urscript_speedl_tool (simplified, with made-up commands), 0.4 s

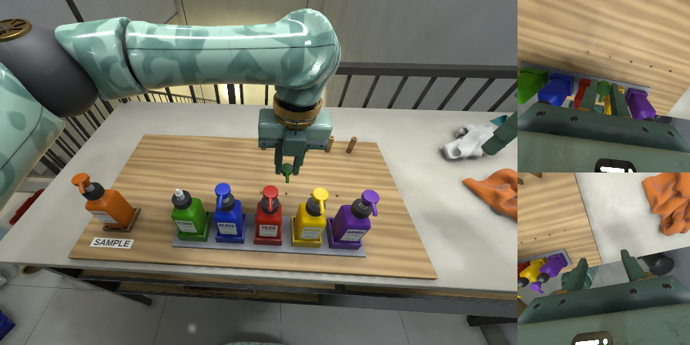R 408 227 242, 0 100 0, 100 0 -7, 60. L 56 311 273, 1 100 1, 100 -1 -6, 23. Base. Head 2 50. Camera 464, 0 77 64, 100 0 0

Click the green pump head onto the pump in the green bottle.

right: speedl(in_tool([0.000, 0.000, 0.000, 0.00, 0.00, 0.00]), a=5)
right: rq_move(115)
left: speedl(in_tool([-0.088, -0.207, -0.115, 0.00, 0.00, 0.00]), a=5)
left: rq_move(226)
set_base([0.000, 0.000, 0.000])
set_head([0.00, 0.00])
